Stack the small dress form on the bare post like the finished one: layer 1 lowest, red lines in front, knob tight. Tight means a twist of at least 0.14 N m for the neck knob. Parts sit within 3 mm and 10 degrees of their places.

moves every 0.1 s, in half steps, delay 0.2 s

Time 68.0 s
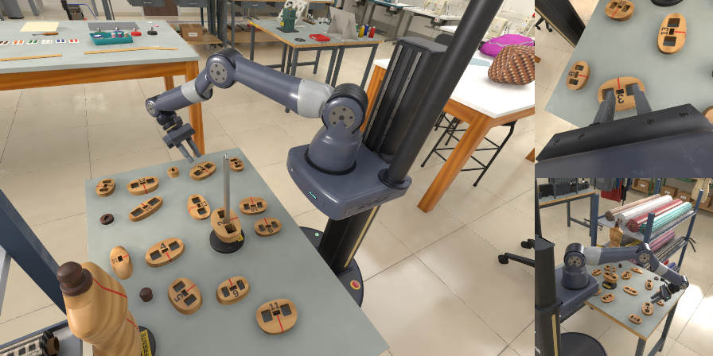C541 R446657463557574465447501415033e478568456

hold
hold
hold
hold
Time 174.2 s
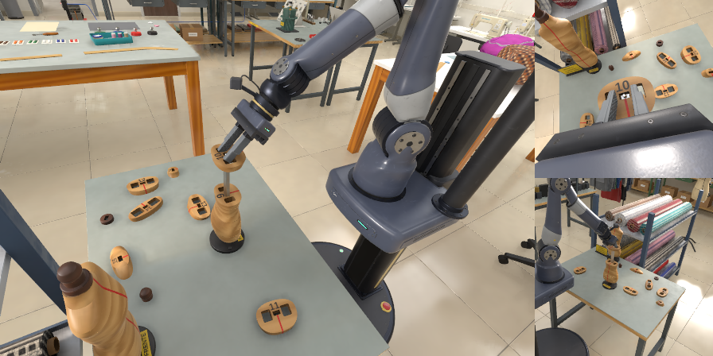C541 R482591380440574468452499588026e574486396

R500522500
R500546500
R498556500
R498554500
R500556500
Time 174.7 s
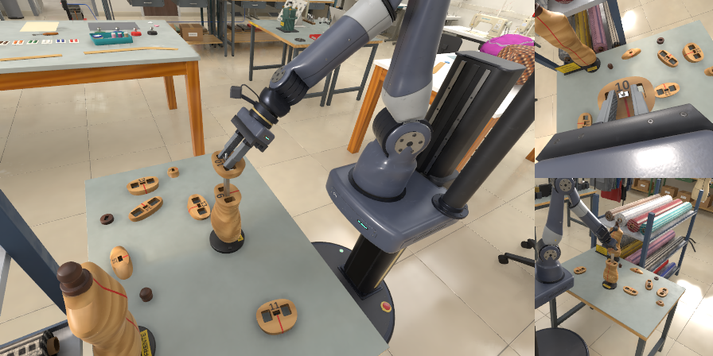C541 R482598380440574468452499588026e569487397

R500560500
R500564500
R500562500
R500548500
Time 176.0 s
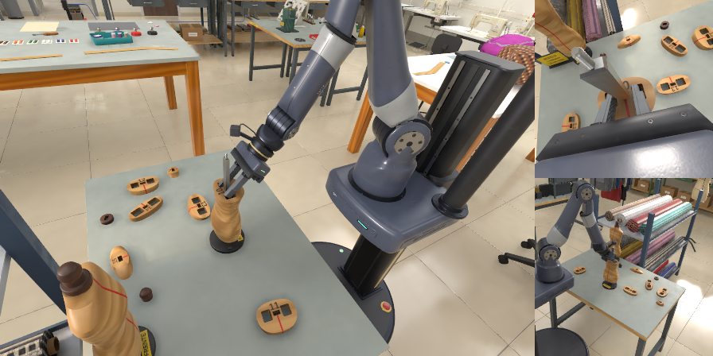C541 R482620380440573468453499588033e544497398

hold
R502498500
R508490503
R517478510
R532462516500498500500
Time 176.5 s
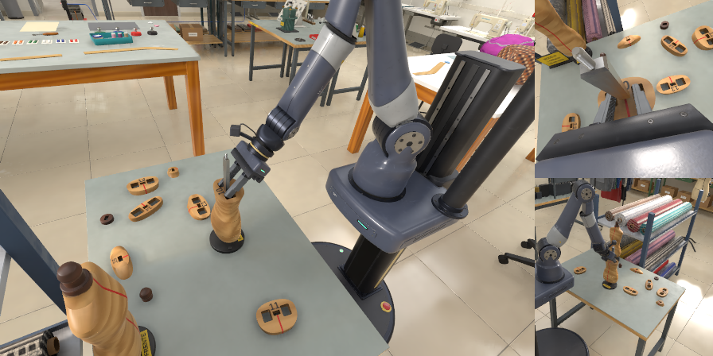C541 R482619380440573468452499588032e545496398

R547446518500496500500
R551454503500488500500
R543482476500476500500
R534506453500466502500
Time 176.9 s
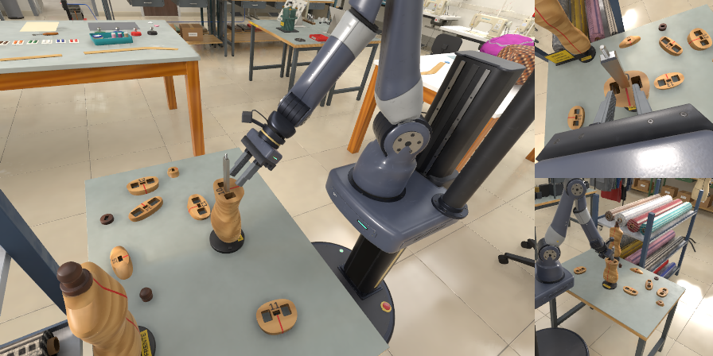C541 R490610383440573467450499587032e556491399

R529518442500464502500
R528524440502464502500
R529526442502464502500
R527528446502464500500
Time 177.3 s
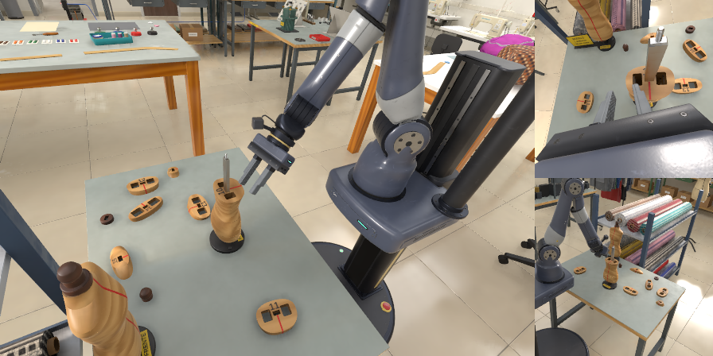C541 R498612372449573454431498572032e558490398

R528532448504462498500
R526534450504464498500
R524536452504464498500
R526538454506464497500
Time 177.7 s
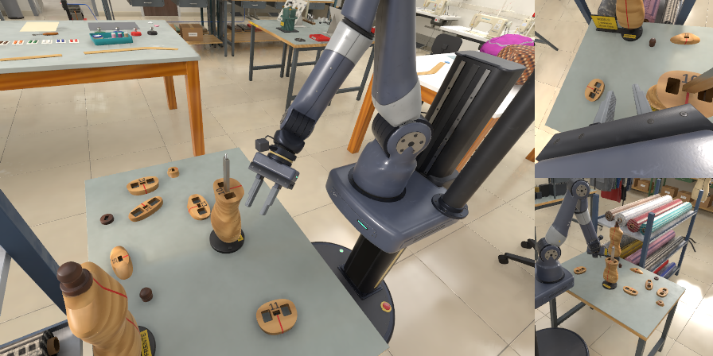C541 R503619360464575444414496550032e550494395

R526538454506464497500
R528542452506464497500
R526546452506464497500
R524550454506464497500
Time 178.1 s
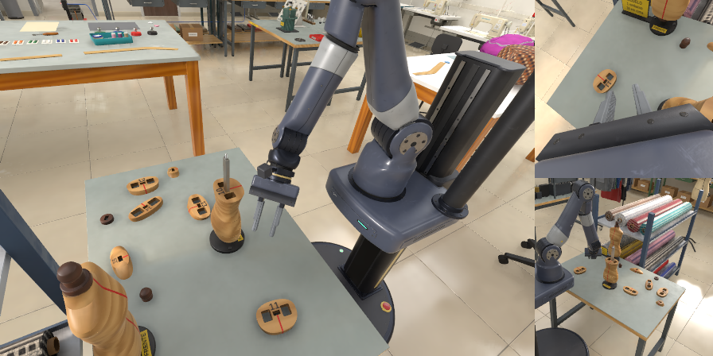C541 R509627350481578440403496525032e541499389

R523556457504464498500
R519562461502464498500
R515566464500464498500
R515570464500466498500
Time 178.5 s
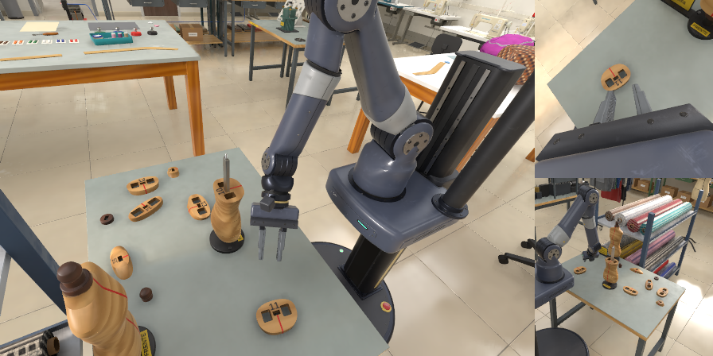C541 R514639340499580440400498498032e531508380

R517572461500466498500
R515564464500474498500
R514554468500486500500
R511534478500494500500
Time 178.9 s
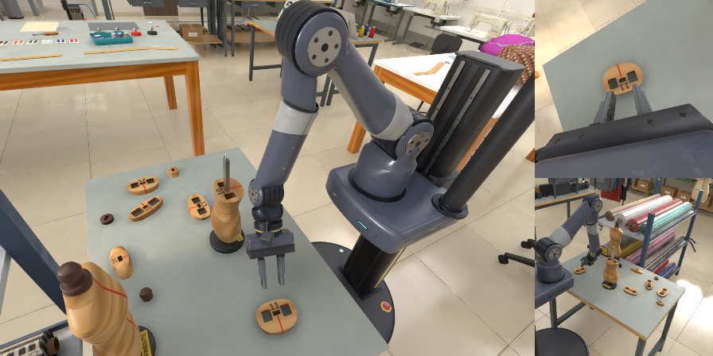C541 R518657330517580443404500471032e519526368

R505514491
hold
hold
hold
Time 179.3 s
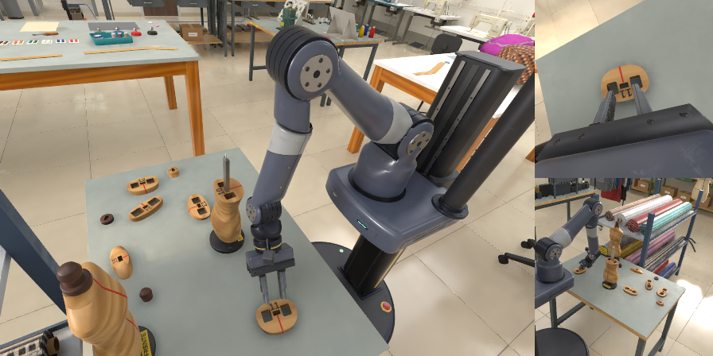C541 R519661327519580443405500468032e518531365

hold
R500498502
R501498504
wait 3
R506516487
R511534476
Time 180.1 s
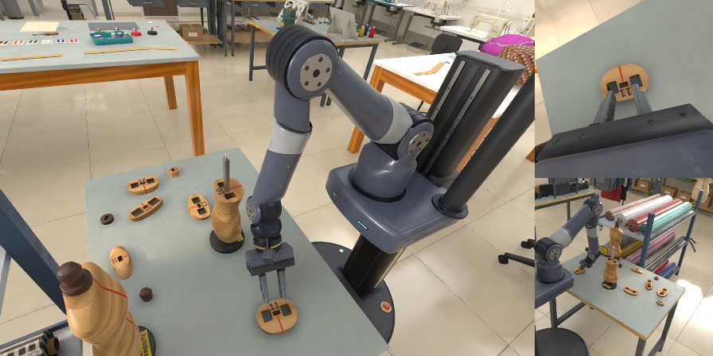C541 R519661328519580443405500468032e518531365

R511538472
R507532477
R504518487
hold
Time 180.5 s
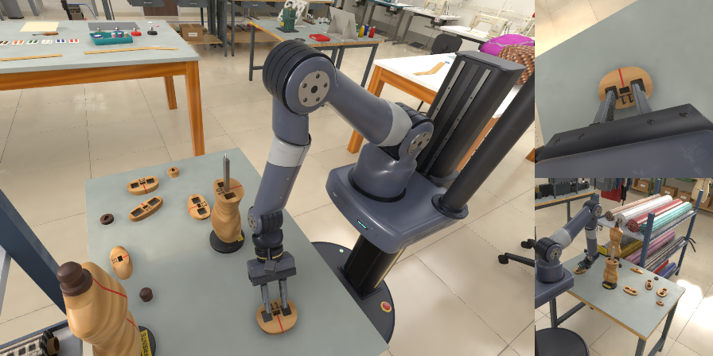C541 R520667323519580443405500468032e517536360

R502500502
hold
R502498502500500500467
hold
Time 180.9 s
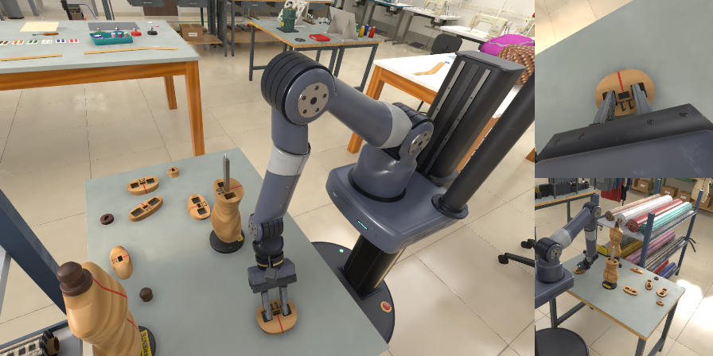C541 R521670321519580443405499468032e516539358

hold
hold
hold
hold
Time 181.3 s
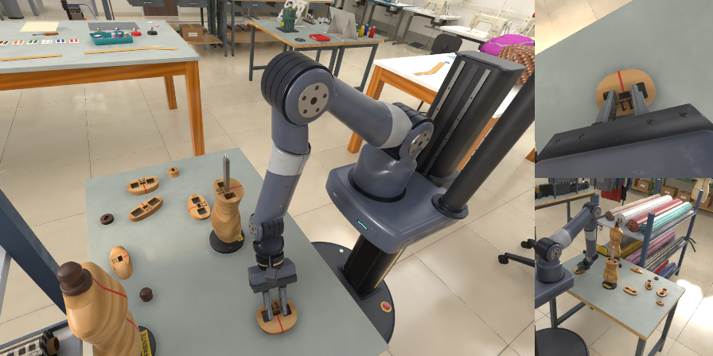C541 R521670321519580443405500468027e516539358

R500494502
R500472502
R502448502500498502500
R510428501498488502500
R521420503496474501500
R527424507496466501500
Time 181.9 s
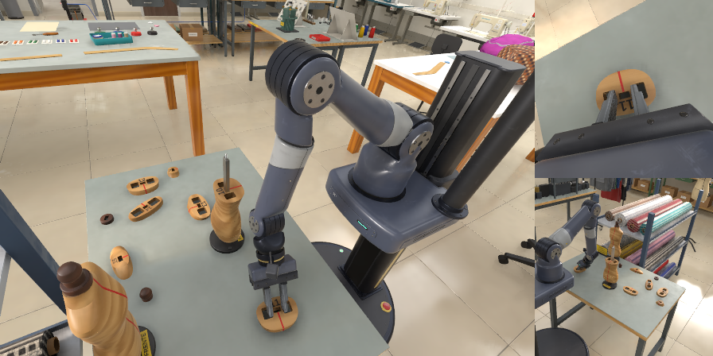C541 R521664321518580444405499468027e519533359

R527434507496464501500
R529438506496462501500
R529440508496462501500
R529438508496462501500
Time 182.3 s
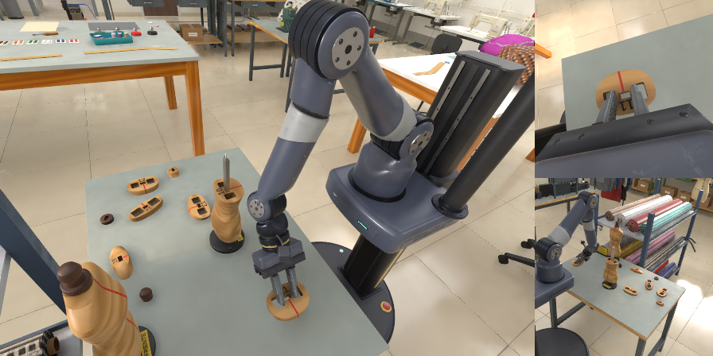C541 R526648323530580447415497447027e527520363

R527438509496462501500
R527438509496462501500
R527440509496462501500
R525440509496462501500
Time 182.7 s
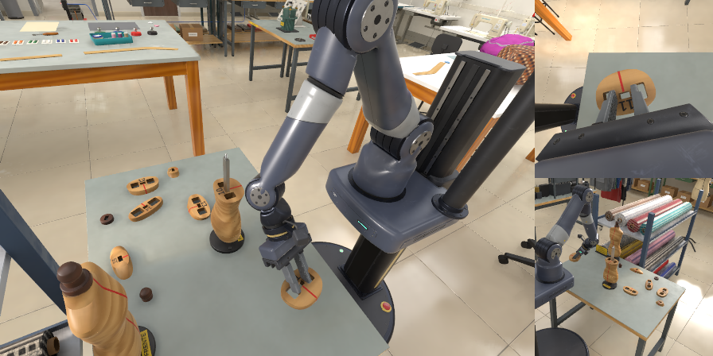C541 R532635324543579456434495425027e534510365

R525440509496462501500
R525438509496462501500
R525438509496462501500
R526438511496462501500
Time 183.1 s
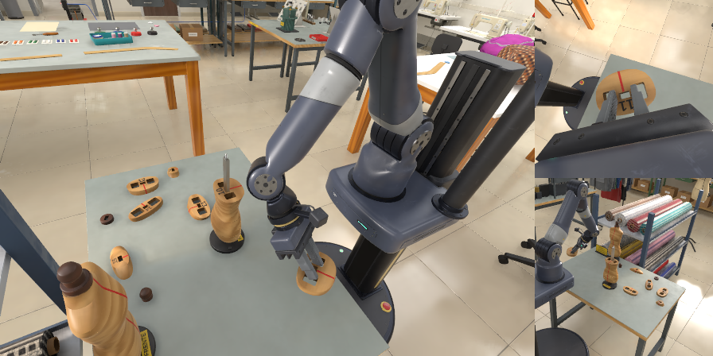C541 R538622326553579468458492410027e543503367

R524438511496462499500
R524438511494462499500
R523440509494464501500
R523440509492464501500
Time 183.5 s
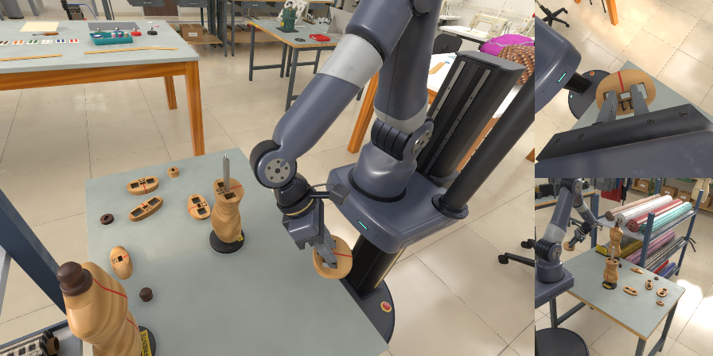C541 R543608329560578483485490402027e552497369

R521442509492464499500
R517448508494468499500
R513462506496476499500
R509480505496488499500
